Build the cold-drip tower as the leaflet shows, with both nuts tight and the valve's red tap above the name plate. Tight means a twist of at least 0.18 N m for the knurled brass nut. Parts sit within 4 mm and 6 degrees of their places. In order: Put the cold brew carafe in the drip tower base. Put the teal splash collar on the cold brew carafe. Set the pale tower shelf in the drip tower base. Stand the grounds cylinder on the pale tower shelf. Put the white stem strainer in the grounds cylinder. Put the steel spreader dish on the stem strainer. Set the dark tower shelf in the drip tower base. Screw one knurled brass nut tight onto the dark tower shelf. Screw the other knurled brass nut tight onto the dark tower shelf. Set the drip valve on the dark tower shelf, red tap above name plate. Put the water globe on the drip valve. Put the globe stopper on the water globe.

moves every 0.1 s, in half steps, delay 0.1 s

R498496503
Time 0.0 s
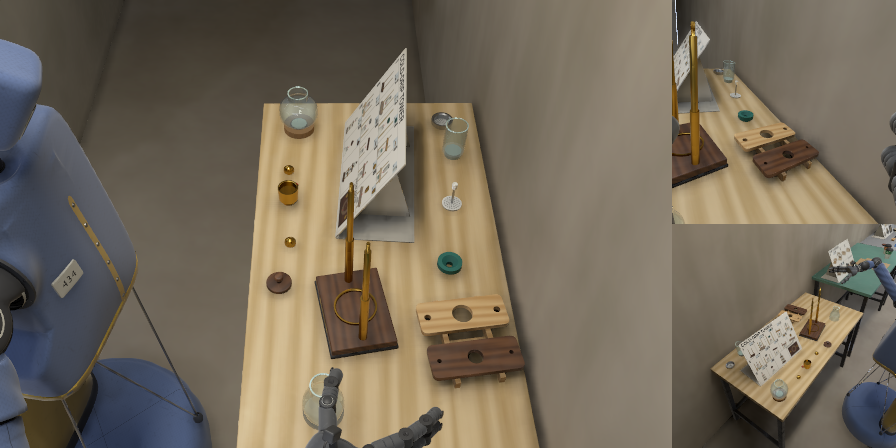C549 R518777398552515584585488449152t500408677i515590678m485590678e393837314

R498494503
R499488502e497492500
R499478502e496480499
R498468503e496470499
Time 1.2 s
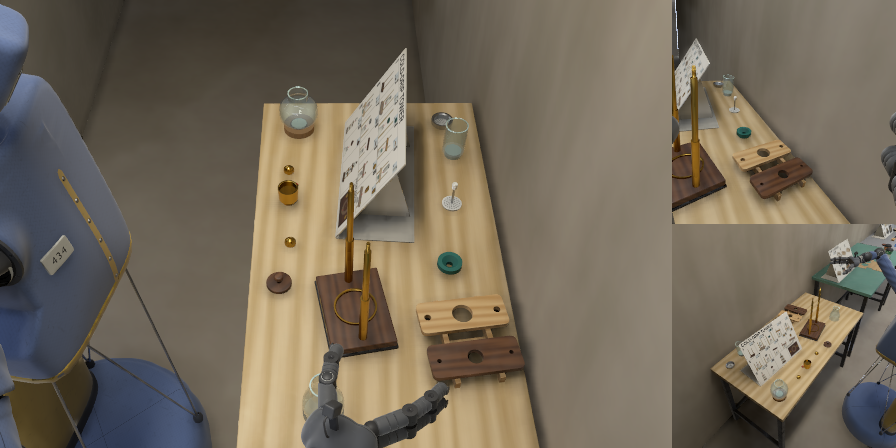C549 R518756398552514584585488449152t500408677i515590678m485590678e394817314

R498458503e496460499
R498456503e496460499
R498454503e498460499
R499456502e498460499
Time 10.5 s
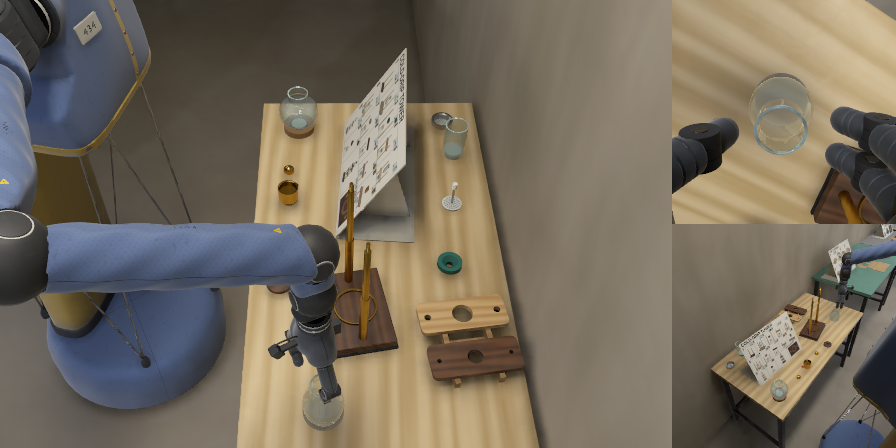C549 R490814431500600500456500590068t500454677i515544678m485544678e394685401

hold
hold
R496496505
R498494506
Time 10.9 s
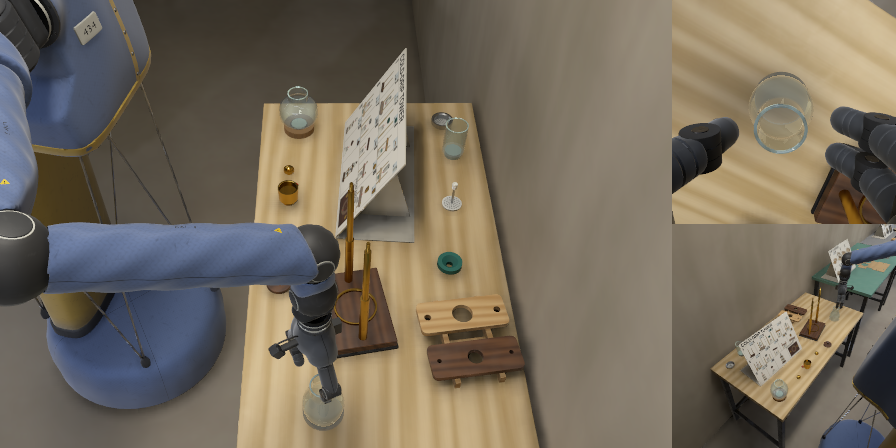C549 R490814431500600500457500590068t500454677i515544678m485544678e394685401

hold
hold
hold
R506514502
R516530502
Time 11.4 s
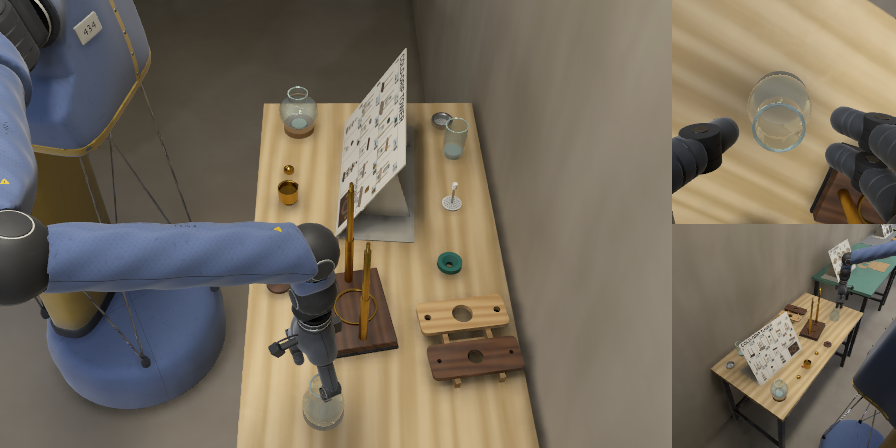C549 R490814432500600500457500590068t500454677i515544678m485544678e394685401

R516538502
R509538502t500504500i500496500m500496500
R502534501t500505500i500495500m500495500
R499528502t500505500i500495500m500495500
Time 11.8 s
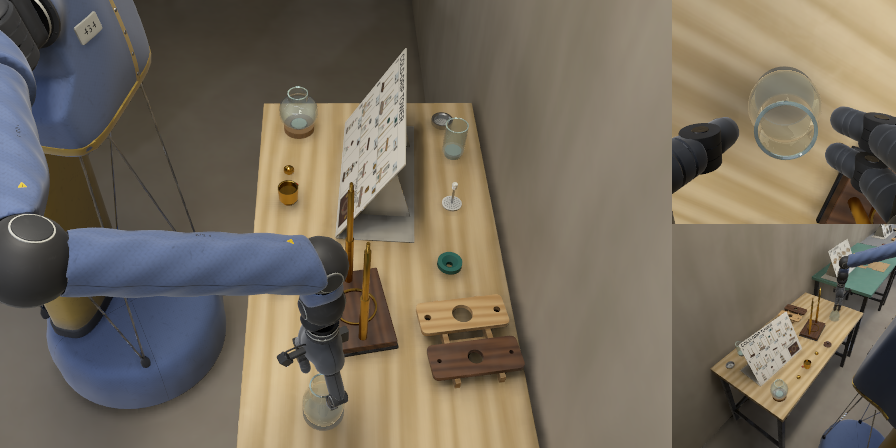C549 R493822432500600500457500590067t500454677i515544678m485544678e399689403

R498514503t500505500i500495500m500495500
R498502503t500505500i500495500m500495500
Rt500505500i500495500m500495500
R499496502t500505500i500495500m500495500
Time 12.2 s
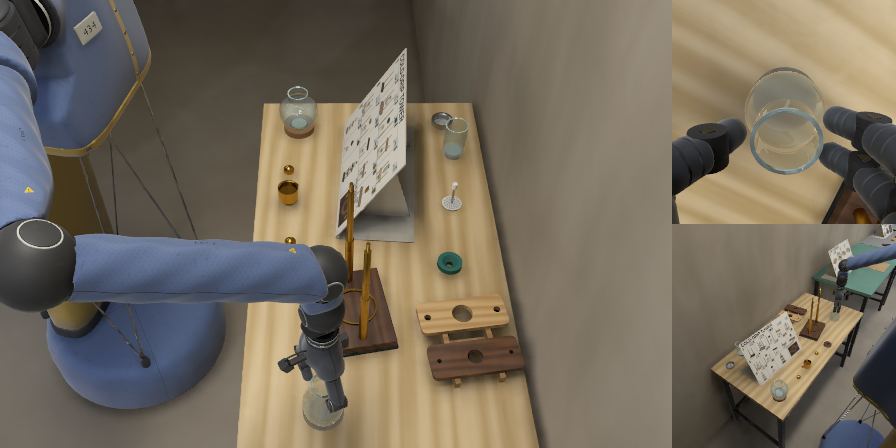C549 R493827432500600500457500590053t500461677i515537678m485537678e400691403

Rt500505500i500495500m500495500
Rt500505500i500495500m500499500
Rt500502500i500495500
Rt500504499i500498499m500497499
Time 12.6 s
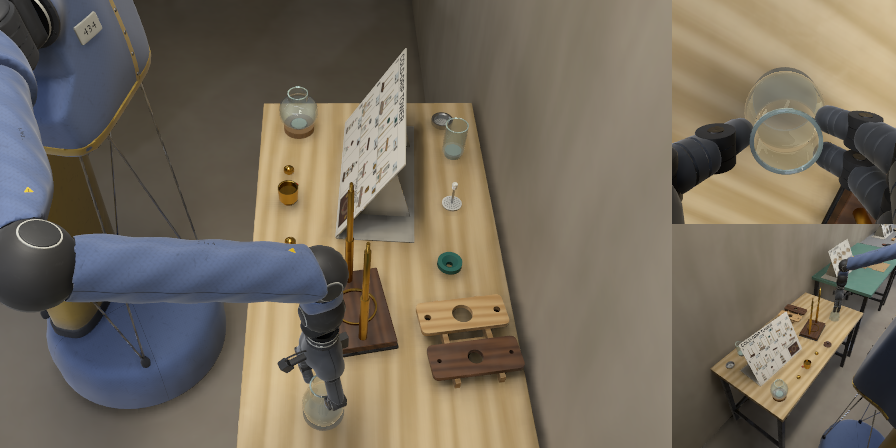C549 R493827432500600500457500590044t500467677i515532678m485534678e400691403

Rt500511497i500492498m500490498
Rt500518494i500487496m500485496
Rt500520493i500485496m500483496
Rt500520494i500485496
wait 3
R499494502
hold
hold
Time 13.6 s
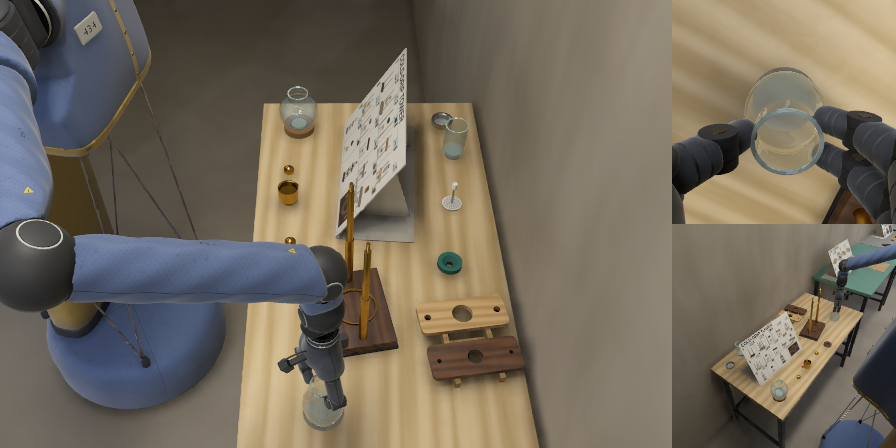C549 R493827432500600500457500590042t500468676i515531678m485533678e400691403

hold
R495474516500490500500
R490452533500478500500
R487444558500462500500e500468503
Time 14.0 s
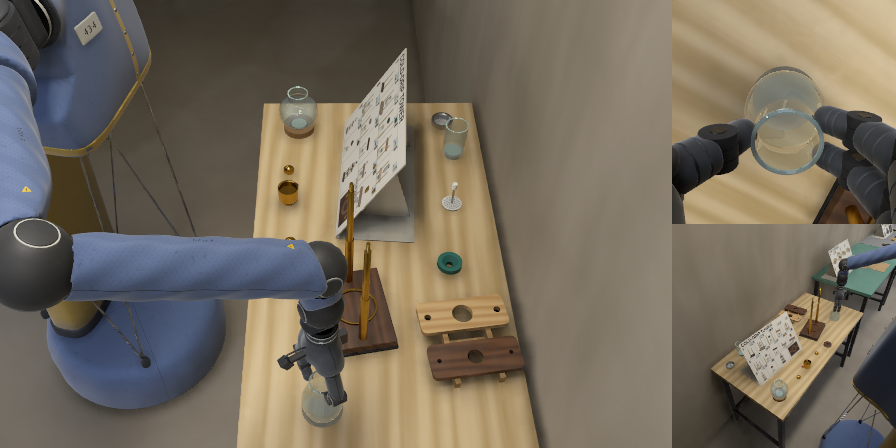C549 R493823434500600500452500588042t500468676i515531678m485533678e399690403

R481450578500448500500
R479458587500440500500
R479466587500438500500
R481468586499440502500e526476515
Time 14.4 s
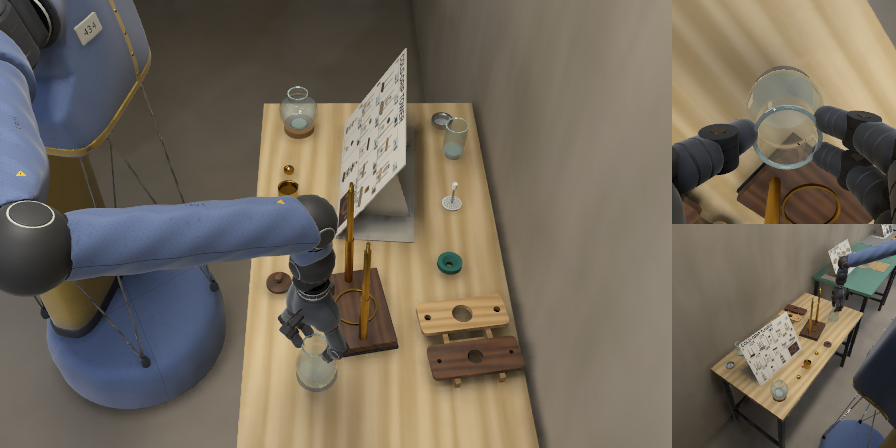C549 R488813453501600500418501557041t500469676i515531678m485533678e401683404

R483464585500440503500e530470517
R483460585502438501500e528472519
R486454582502440501500
R492440577502440501500
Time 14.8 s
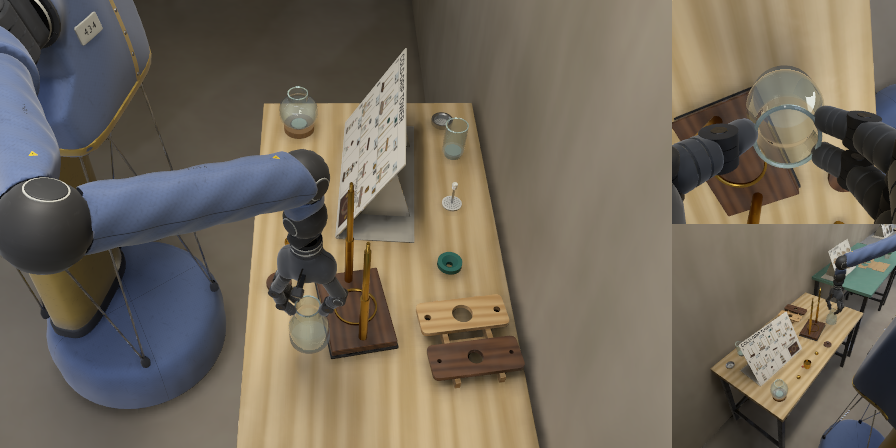C549 R485806469501600500402501519041t500469676i515531678m485532678e406677407

R503432572502440501500
R523436565500440500500e540458533
R542448557500440500500e550460540
R565470547502440501500e561474546
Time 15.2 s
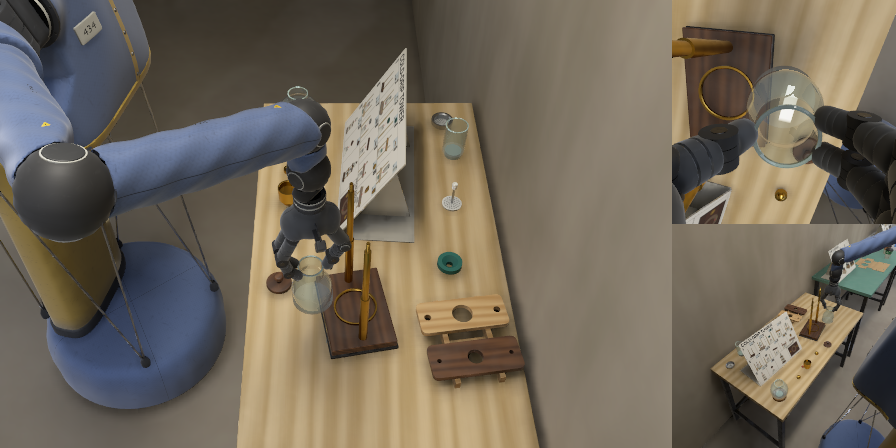C549 R489793483501600500404501473041t500469676i515531678m485533678e413669413

R581492539502442501500e569488552
R586514535500444500500e573500555
R578532533501450498500
R540550523500468497500
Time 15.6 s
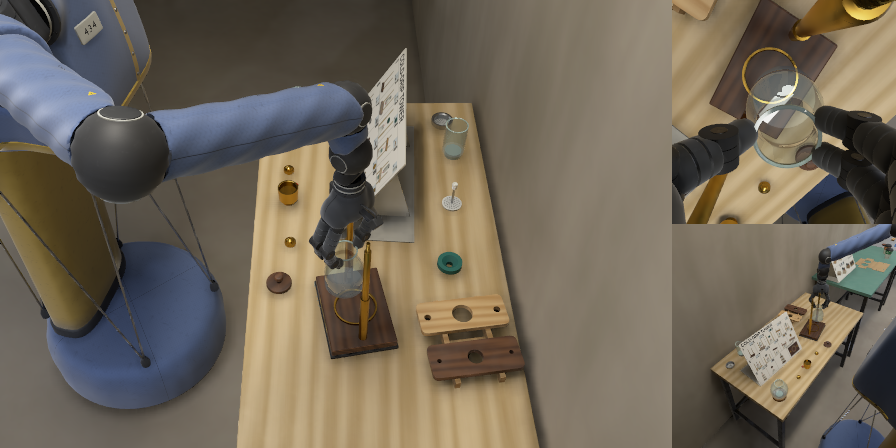C549 R506794492499600500425499434041t500469676i515531678m485532678e429664425

R505562514500484497500
R487558508
R489544504
R495524504
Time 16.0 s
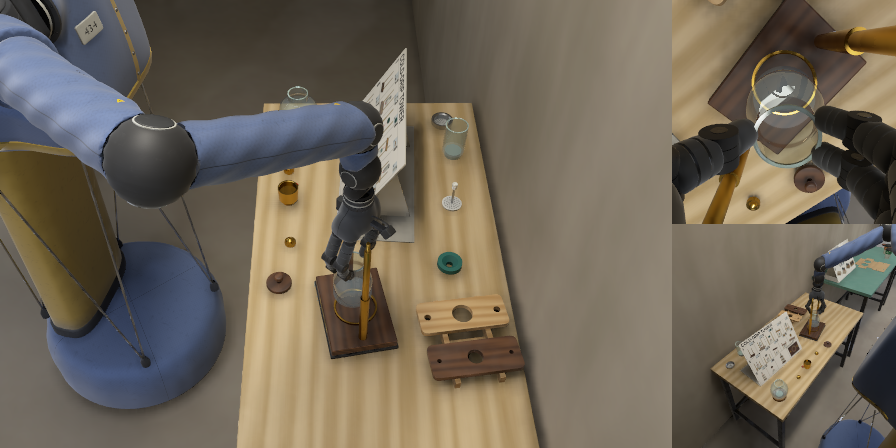C549 R508808494500600500433500426041t500469676i515531678m485532678e437672429

hold
R498496503
hold
R499498502
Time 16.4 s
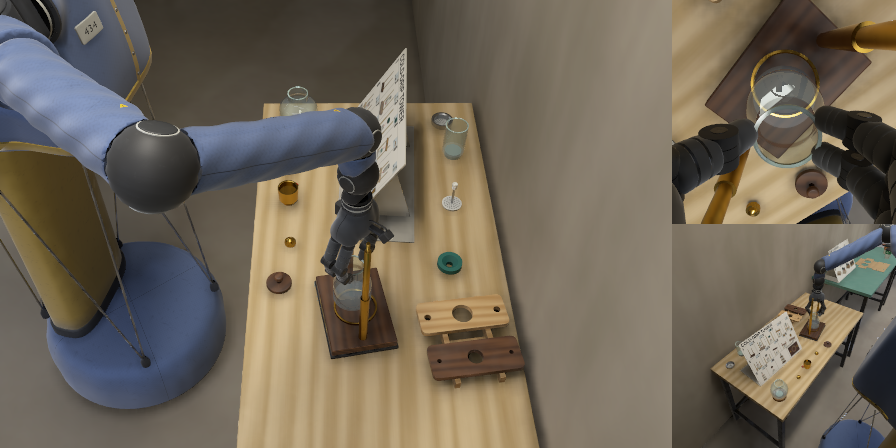C549 R508810495500600500433500426041t500469676i515531678m485532678e437673429

R504514498e510508507
R508530496497500500500
R507528498
R502516501
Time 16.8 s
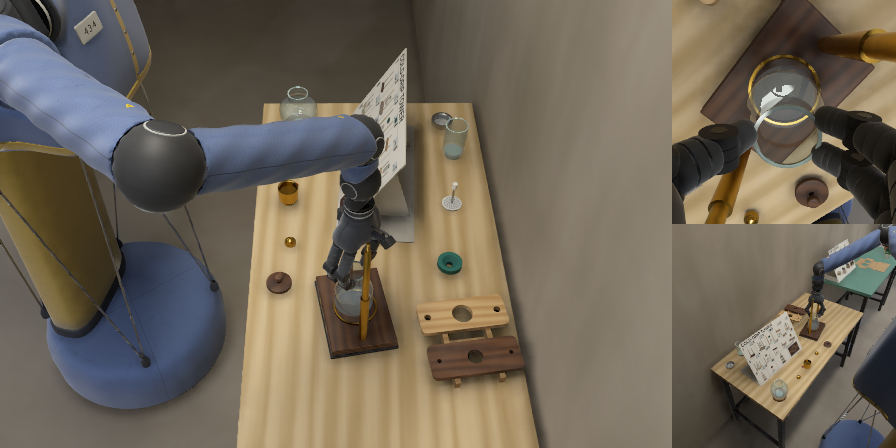C549 R510814494500600499433499426041t500469676i515531678m485532678e439674431

R499510502
R497508500
R499510502
R499510502
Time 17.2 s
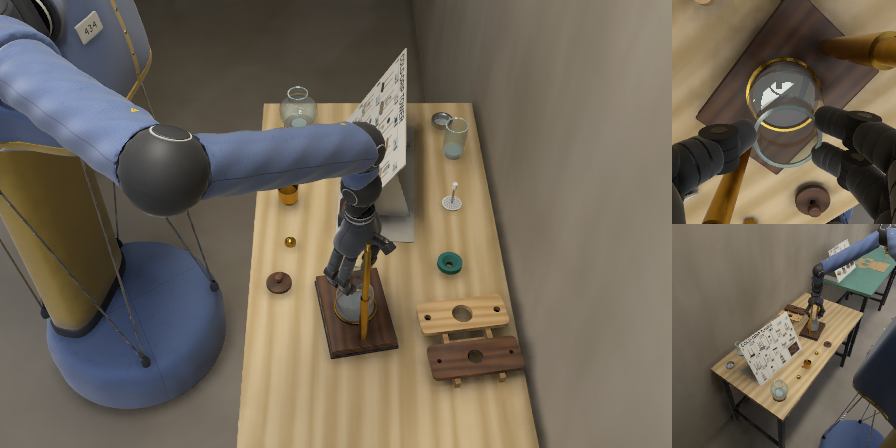C549 R510818493500600499433499426041t500469676i515531678m485532678e439677431

R498508503
hold
hold
Rt500514496i500488497m500488497
Rt500505499i500496499m500496499
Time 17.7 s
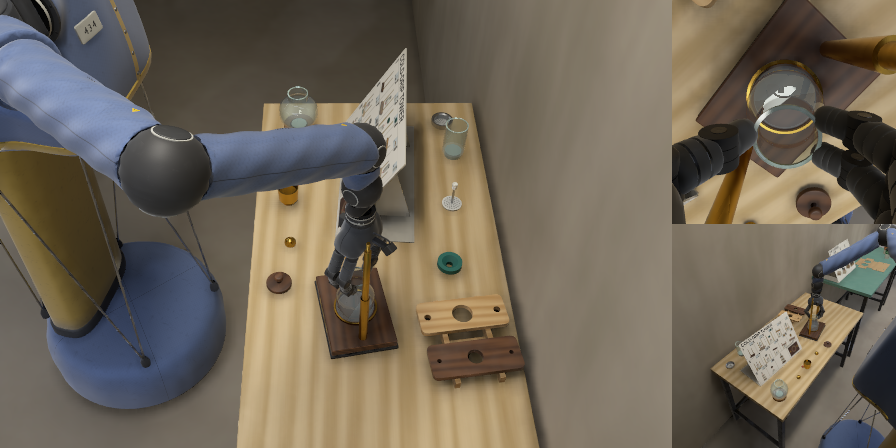C549 R510818493500600499433499426041t500468676i515531677m485532678e440677431

Rt500499500i500501500m500501500
Rt500498500i500502500m500502500
Rt500497500i500503500m500503500
Rt500496500i500504500m500504500
Rt500493500i500506500m500505500
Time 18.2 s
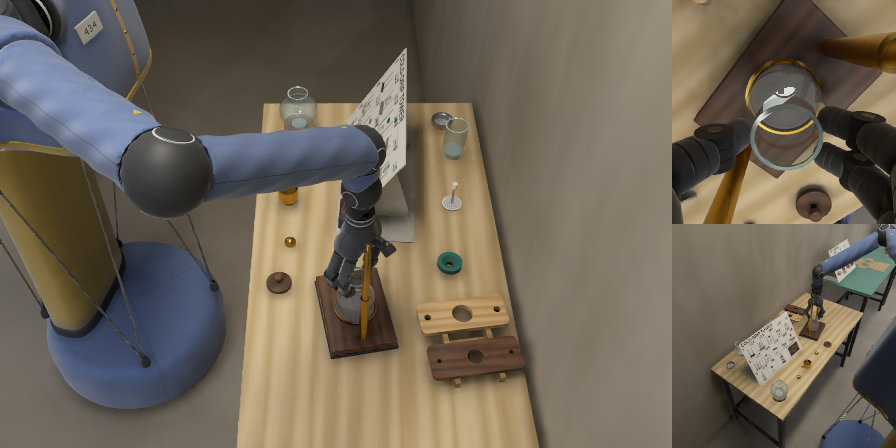C549 R510819494500600499433499426048t500464676i515535678m485535678e440678431

hold
Rt500496500
Rt500499500
R499498502499500502500
hold
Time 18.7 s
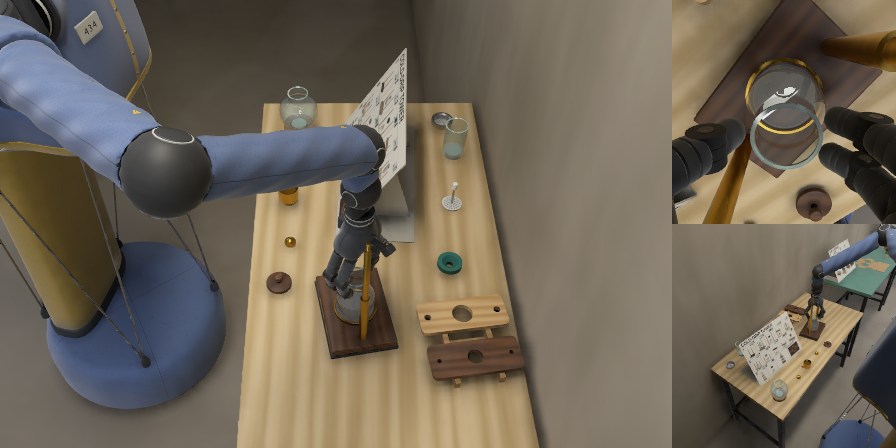C549 R510819494500600499433499426058t500459676i515540678m485539678e440678431

hold
hold
R499474502
R499448502
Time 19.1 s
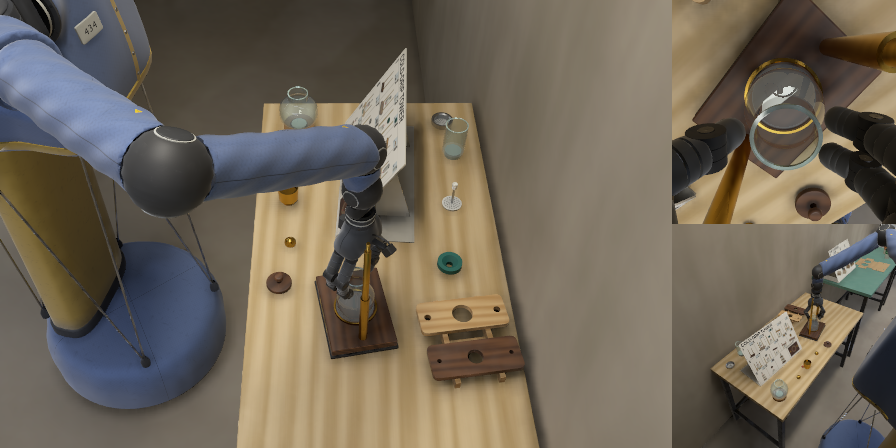C549 R510819493499600499433498426058t500459676i515540678m485539678e440678432

R501420498501498498500
R507406500501498498500e479450494
R525408514500500493500e493450510
R546424535498500486500
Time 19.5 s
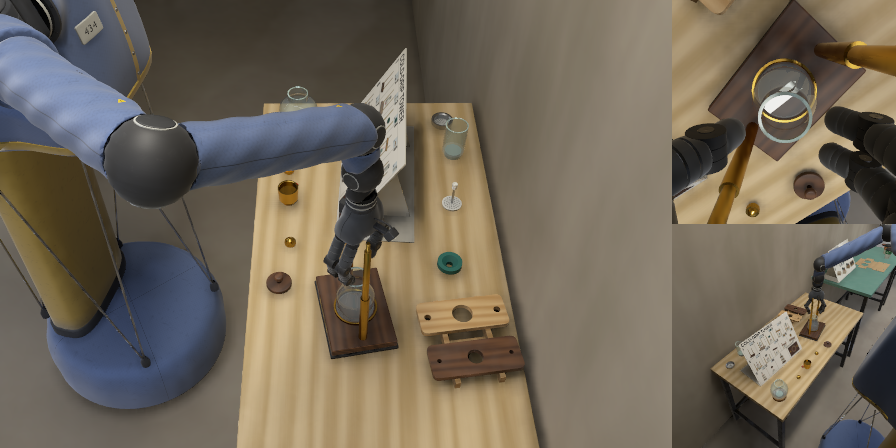C549 R512801493501600499433500425058t500459676i515540678m485539678e436666430

R563448555497500480500
R574472568498500476500
R578500569498500476500
R578524566498502476500
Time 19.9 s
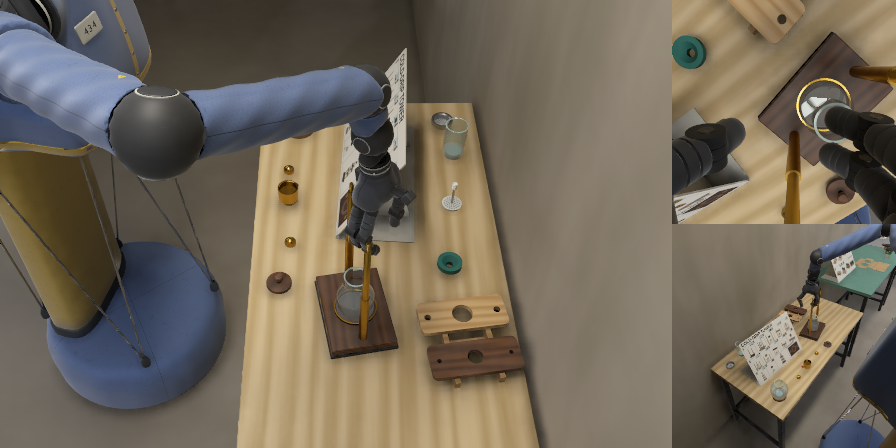C549 R524792504514599498434508425058t500459676i515540678m485539678e440664436

R567554553500502480500e548542539
R559576542501500486500
R553588533500500493500
R554592528502500501500t500495500i500505500m500505500
